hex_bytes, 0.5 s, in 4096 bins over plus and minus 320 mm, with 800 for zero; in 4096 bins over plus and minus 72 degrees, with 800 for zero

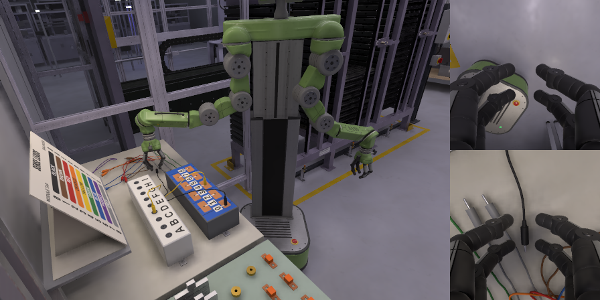R -401 720 1154, 5 99 -14, -96 1 -28, 25, tips 18 -21 147, 18 20 147, -18 20 147, -18 -21 147. L 730 916 1273, 1 100 0, 38 0 -92, 24, tips 18 20 146, 18 -20 147, -18 -20 147, -18 20 147. Base. Camera 1586, -3 49 87, 100 6 0

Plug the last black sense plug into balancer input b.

7F38018727F07FE7F1CD2800800800800800800800800800800800800800800800800800800D09800800800800800800800800800800800800800800800
